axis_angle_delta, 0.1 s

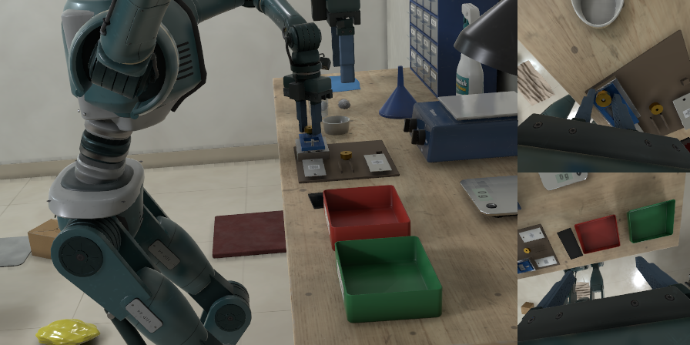R 411 -284 294, 0 0 -100, 0 -100 0, 110. L 377 188 53, 1 0 -100, 67 -74 0, 31. Base. Camera 292 -1444 549, -2 94 -34, 100 0 -8

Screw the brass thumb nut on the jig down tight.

right position: 0.0 0.0 0.1
left position: 0.0 0.0 0.0; rotation: -0.02 0.01 1.00 30.5
